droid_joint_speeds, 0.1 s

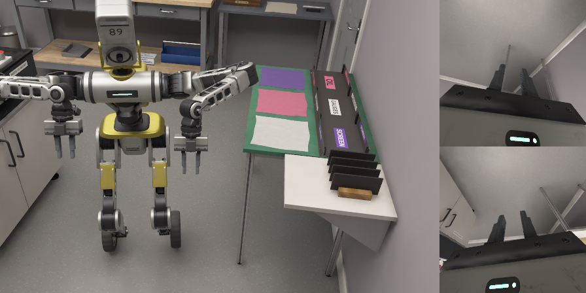R joints 121 51 -98 127 -84 87 -100, 386 -169 178, 34 -2 -94, 7 100 0, 32. L joints 132 56 -124 114 97 -70 49, 460 248 150, 34 -3 -94, 7 100 0, 32. Torso joints 304. Base. Camera 1512 204 1002, -81 11 -58, 10 99 4

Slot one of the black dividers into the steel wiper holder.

[0.00, 0.04, 0.00, 0.03, 0.00, 0.01, -0.01, 0.71, 0.00, -0.03, 0.02, -0.02, 0.02, -0.01, 0.01, 0.71, 0.000, 0.103, 0.001, 0.08]
